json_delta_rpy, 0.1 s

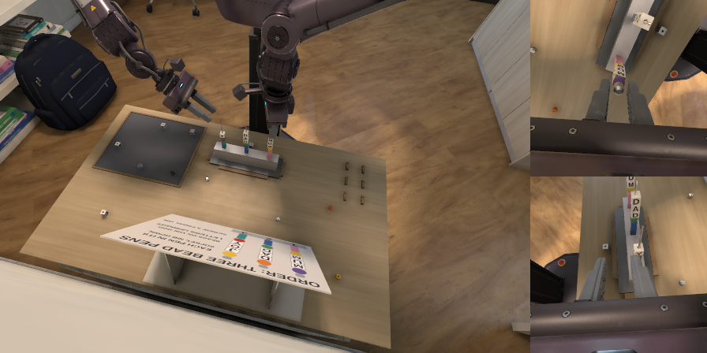R 305 -107 229, 0 77 -64, 100 0 0, 28. L 336 88 249, -1 0 -100, -95 -30 1, 20. Base. Camera 799 142 786, -50 -7 -86, -22 97 5

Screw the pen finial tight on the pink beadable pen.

{"left": {"position": {"x": -0.2, "y": 0.0, "z": -0.3}, "rotation": {"roll": 0.0, "pitch": -0.2, "yaw": 11.4}}}
